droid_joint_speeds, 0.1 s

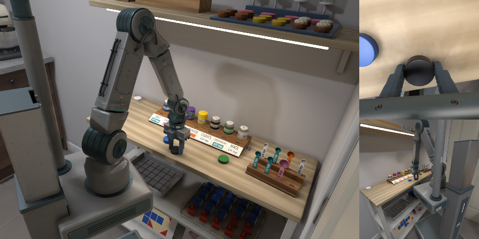R joints -30 21 -19 138 17 22 -21, 386 70 855, 1 -1 -100, 30 -95 1, 46. Torso joints 495. Base. Camera -134 -684 1544, 50 71 -50, 84 -55 6

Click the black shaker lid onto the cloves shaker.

[-0.12, -0.10, -0.15, -0.25, -0.18, 0.36, 0.17, 0.68, 0.000, 0.000, 0.000, 0.00]
